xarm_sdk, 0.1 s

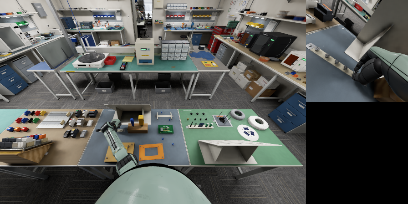R 635 362 33, 0 0 -100, 100 1 0, 0, tips 19 42 149, 21 70 150, 8 52 89, -14 49 80. Base. Head 0 45. Camera 111 0 933, 71 0 -71, 0 -100 0
arm.set_servo_cartesian([635.1, 361.9, 32.8, 179.8, 0.0, 90.4])
arm.set_gripper_position(3)
arm.move_thumb(19.3, 41.8, 148.8)
arm.move_index(21.4, 70.2, 150.3)
arm.move_middle(7.8, 52.4, 89.2)
arm.move_ring(-13.6, 48.5, 79.8)
base.move(0.0, 0.0, 0.0)
head.move(0.1, 45.0)

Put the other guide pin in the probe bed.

arm.set_servo_cartesian([635.1, 362.1, 42.7, 179.8, 0.0, 90.4])
arm.set_gripper_position(0)
arm.move_thumb(20.3, 50.8, 145.8)
arm.move_index(22.4, 61.2, 147.3)
arm.move_middle(7.8, 52.4, 85.2)
arm.move_ring(-13.6, 48.5, 75.9)
head.move(0.1, 45.1)
